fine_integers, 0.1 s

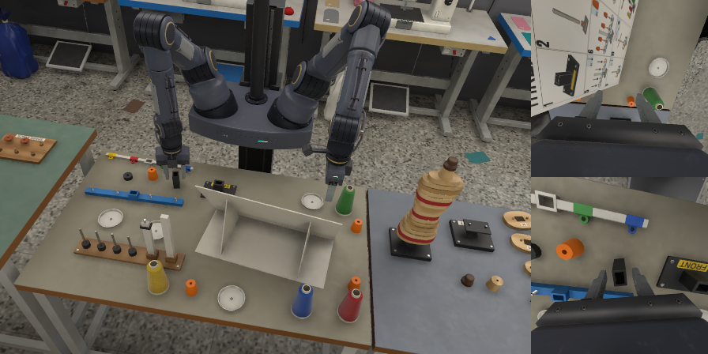R 318 -232 54, 0 0 -100, -25 97 0, 46. L 457 297 237, 0 0 -100, -100 0 0, 60. Base. Camera 1323 175 1099, -71 -6 -70, -14 99 6
31776,-23249,5368,3941,-31143,13,4616,45731,29692,23720,-22200,22199,-44,6032,0,0,0

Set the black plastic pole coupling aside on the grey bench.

31778,-23280,4458,3941,-31168,21,4616,45736,29683,23732,-22202,22201,-45,6032,-18,0,-3
